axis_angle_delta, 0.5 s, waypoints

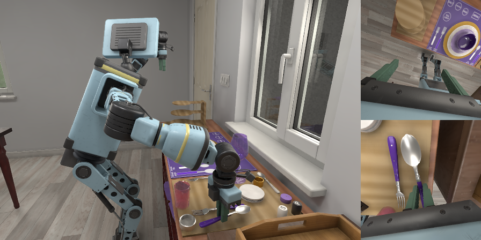R 349 -686 46, 0 -1 -100, 12 -99 1, 12. L 355 245 470, 0 0 -100, 0 -100 0, 110. Base. Camera 79 -1151 524, 27 92 -29, 96 -28 -1

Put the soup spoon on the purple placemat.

right position: 0.5 6.2 8.3; rotation: 0.04 0.04 -1.00 2.8; gripper: 0.0
left position: 0.0 0.0 0.0
